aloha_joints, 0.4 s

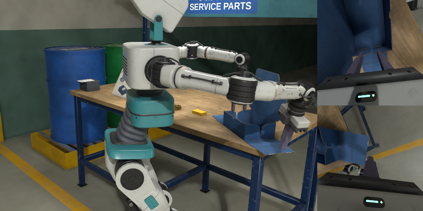R joints 86 55 -93 76 107 -77 18, 528 -312 49, 0 31 -95, 0 -95 -31, 0. L joints 95 23 -98 77 96 -85 -37, 539 118 87, 1 0 -100, -100 1 -1, 53. Torso joints 320. Base. Camera -214 -1389 542, 20 94 -26, 98 -21 1
[1.658, 0.407, -1.707, 1.340, 1.671, -1.484, -0.654, 0.42, 1.501, 0.959, -1.624, 1.335, 1.859, -1.345, 0.322, 0.00, 0.320, 0.000, 0.000, 0.000]

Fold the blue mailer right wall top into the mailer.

[1.647, 0.407, -1.715, 1.342, 1.668, -1.478, -0.654, 0.42, 1.413, 0.919, -1.616, 1.288, 1.866, -1.273, 0.279, 0.00, 0.319, 0.000, 0.000, 0.000]
